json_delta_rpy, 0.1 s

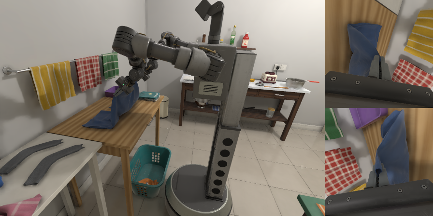R 616 -229 354, 73 -1 -69, -69 2 -73, 3. L 623 103 353, 72 -1 -69, 69 -2 72, 3. Base. Camera 129 993 714, 18 -89 -42, -98 -21 2

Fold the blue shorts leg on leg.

{"right": {"rotation": {"roll": -0.2, "pitch": 0.2, "yaw": 0.0}, "grip": 0.00}, "left": {"position": {"x": -0.3, "y": -0.2, "z": -0.3}, "grip": 0.00}}
